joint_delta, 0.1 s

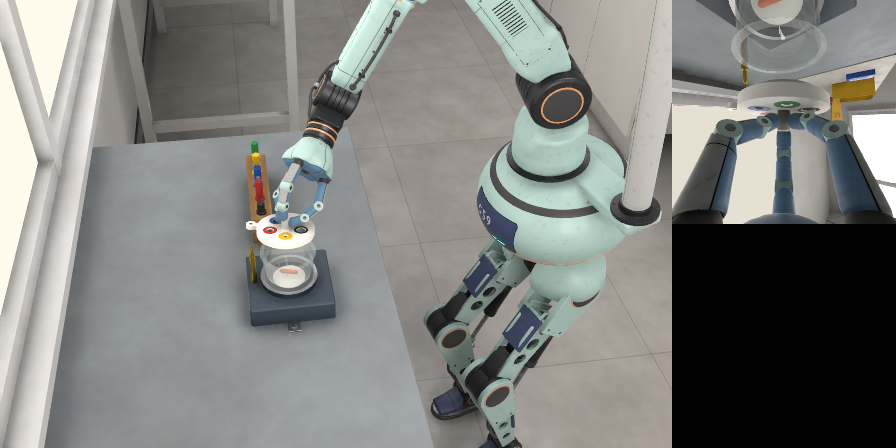R joints 17 23 122 -77 -51 -25, 529 21 200, 64 57 -51, -35 81 47, 10, tips 0 -14 145, 11 6 145, -11 6 145. Torso joints 273. Base. Camera 866 1035 1109, -30 -69 -66, -92 39 0

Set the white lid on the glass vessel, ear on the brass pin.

R512511440359480562501t500520487i474485480m524485482 B500500500
